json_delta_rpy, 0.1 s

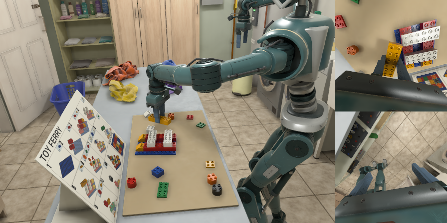R 346 -333 249, 0 0 -100, 0 -100 0, 110. L 462 375 88, 0 -1 -100, -3 100 -1, 31. Base. Camera -108 1189 644, 48 -74 -47, -85 -52 -5

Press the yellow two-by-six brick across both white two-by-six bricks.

{"left": {"position": {"x": -7.3, "y": 10.9, "z": 2.9}, "rotation": {"roll": 0.0, "pitch": -0.1, "yaw": 4.1}, "grip": 0.19}}
